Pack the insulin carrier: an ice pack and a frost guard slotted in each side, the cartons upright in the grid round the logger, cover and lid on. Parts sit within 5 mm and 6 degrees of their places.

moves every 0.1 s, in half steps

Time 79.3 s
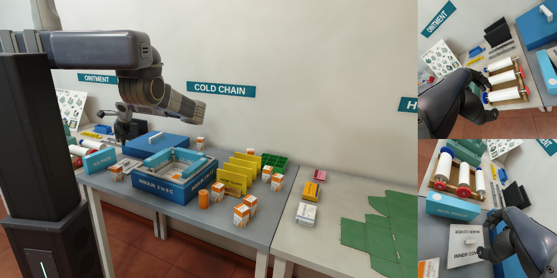C521 R391611521500600500441500581045t515517624i524577625m507577625r490540566l478539560e483563480 L314586514501600500488500401048t515485624i523422625m506422625r490460566l479461560e328599453

R406500503500464500500e431480537
R408500505502464500500e428482531
R412502504502466502500e429484525
R422508504500470502500
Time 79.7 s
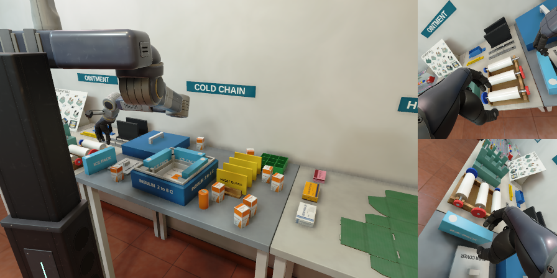C521 R370612523500600500421500562045t515517624i524577625m507577625r490540566l478539560e467559488 L314586514501600500488500401048t515485624i523422625m506422625r490460566l479461560e328599453

R449520502500478502500
R475526502502488502500
R492516499
hold
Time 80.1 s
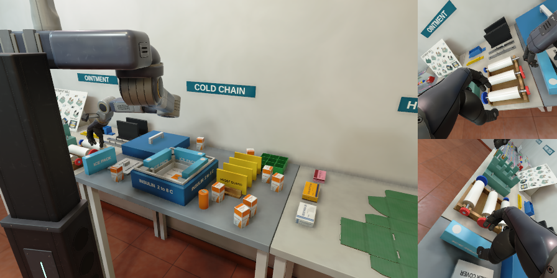C521 R362616524500600500415500553045t515517624i524577625m507577625r490540566l478539560e460560488 L314586514501600500488500401048t515485624i523422625m506422625r490460566l479461560e328599453

R505500497
hold
hold
hold
hold
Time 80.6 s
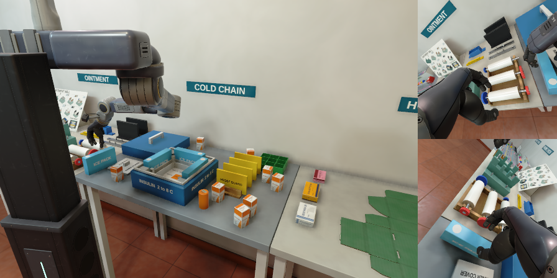C521 R362616524500600500415500553045t515517624i524577625m507577625r490540566l478539560e460560488 L314586514501600500488500401048t515485624i523422625m506422625r490460566l479461560e328599453

R505500497
hold
hold
hold
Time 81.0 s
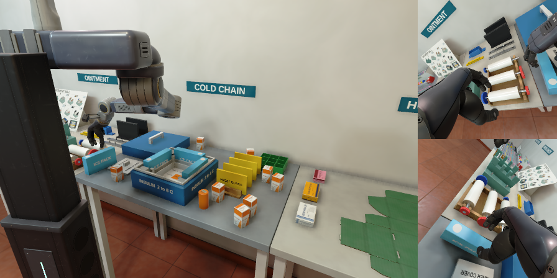C521 R363616523500600500415500553045t515517624i524577625m507577625r490540566l478539560e460560488 L314586514501600500488500401048t515485624i523422625m506422625r490460566l479461560e328599453

R502510498
R502522498500500498500
R501534496
R501540496t500504500i500496500m500496500
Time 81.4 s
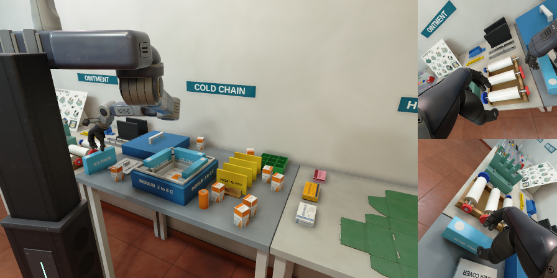C521 R363622523501600500415501553045t515517624i524577625m507577625r490540566l478539560e459562487 L314586514501600500488500401048t515485624i523422625m506422625r490460566l479461560e328599453

R502536498i499498500m500498500
R502526498t501515498i499493499m499493498r500500498l501500498
R503514496t500503500i500498500m500498500r499500500l501500500e496502499
Rt501512497i500493499m500493498r500500498l500500498e500496502
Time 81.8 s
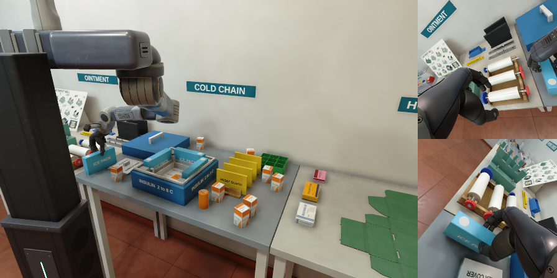C521 R363627523501600500415501553032t516525623i524572625m506572624r490540565l479539559e459565486 L314586514501600500488500401048t515485624i523422625m506422625r490460566l479461560e328599453

Rt499495501i500501501m500501501r500500501l500500501
R500498498
Rt500508499i499496500m500497500r500500501l501500500
Rt502524494i499489498m500489497r500500497l500500497
